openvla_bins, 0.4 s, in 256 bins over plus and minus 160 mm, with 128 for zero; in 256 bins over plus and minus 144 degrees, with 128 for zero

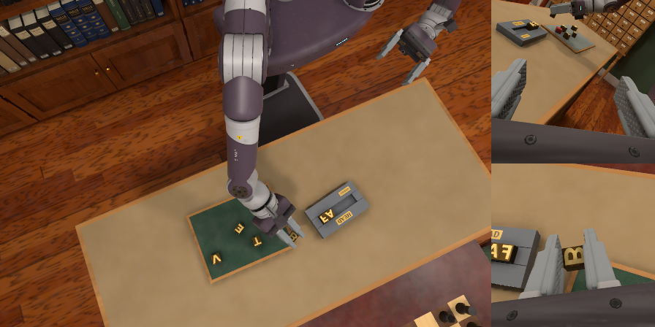R 126 191 849, 60 68 43, -66 72 -22, 25. L 411 -264 909, -64 76 -12, -74 -65 -15, 94. Base. Camera 959, -1 -27 -96

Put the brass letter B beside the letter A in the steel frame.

151 114 129 128 124 115 0 128 128 128 128 128 128 255 128 128 128
